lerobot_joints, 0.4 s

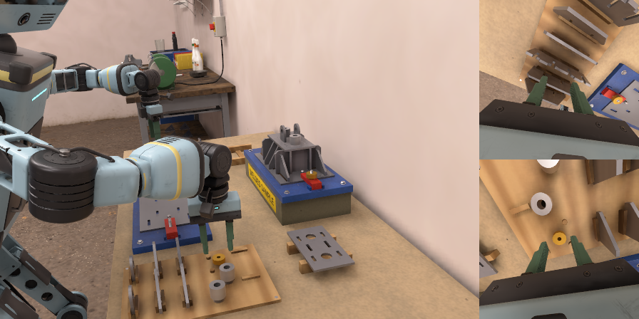R joints 94 52 -85 91 -101 81 -46, 521 -326 46, -1 1 -100, -100 8 1, 44. L joints 95 72 -76 114 84 -89 56, 427 381 128, 0 -1 -100, 26 -96 1, 46. Torso joints 447. Base. Camera 411 -1134 536, 20 92 -33, 97 -24 -7
{"right_j1.pos": 93.8, "right_j2.pos": 51.9, "right_j3.pos": -84.8, "right_j4.pos": 90.7, "right_j5.pos": -100.7, "right_j6.pos": 81.3, "right_j7.pos": -46.1, "right_grip.pos": 40, "left_j1.pos": 94.5, "left_j2.pos": 72.5, "left_j3.pos": -76.5, "left_j4.pos": 113.7, "left_j5.pos": 84.5, "left_j6.pos": -89.1, "left_j7.pos": 55.9, "left_grip.pos": 41, "t1.pos": 446.6, "forward.pos": 0.0, "left.pos": 0.0, "turn_left.pos": 0.0}

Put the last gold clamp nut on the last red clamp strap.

{"right_j1.pos": 91.7, "right_j2.pos": 51.1, "right_j3.pos": -85.3, "right_j4.pos": 89.2, "right_j5.pos": -102.4, "right_j6.pos": 79.0, "right_j7.pos": -43.5, "right_grip.pos": 40, "left_j1.pos": 94.5, "left_j2.pos": 72.5, "left_j3.pos": -76.5, "left_j4.pos": 113.8, "left_j5.pos": 84.5, "left_j6.pos": -89.1, "left_j7.pos": 55.9, "left_grip.pos": 41, "t1.pos": 446.6, "forward.pos": 0.0, "left.pos": 0.1, "turn_left.pos": 0.0}
